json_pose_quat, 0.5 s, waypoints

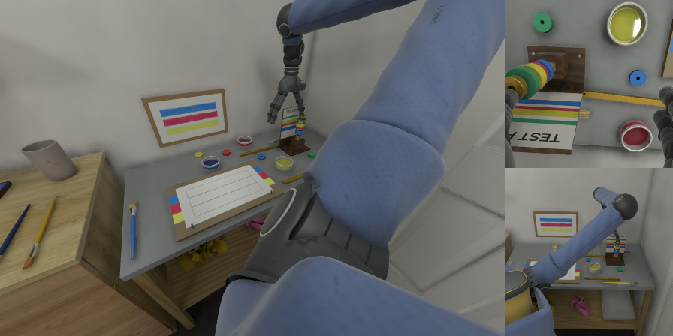R 307 -870 215, -1 -3 -100, 57 82 -3, 152, tips 0 -93 176, 15 90 178, -15 90 178. Base. Head -63 37. Camera 90 -83 505, 36 -71 -61, -89 -46 0
{"arm": {"position": [0.307, -0.870, 0.215], "rotation": [0.003, -0.297, -0.955, 0.015], "gripper": 0.152, "thumb": [0.000, -0.093, 0.176], "index": [0.015, 0.090, 0.178], "middle": [-0.015, 0.090, 0.178]}, "base": [0.000, 0.000, 0.000], "head": [-1.098, 0.647]}

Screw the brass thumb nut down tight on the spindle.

{"arm": {"position": [0.298, -0.903, 0.209], "rotation": [-0.004, -0.290, -0.957, -0.004], "thumb": [0.000, -0.085, 0.179], "index": [0.015, 0.089, 0.178]}}
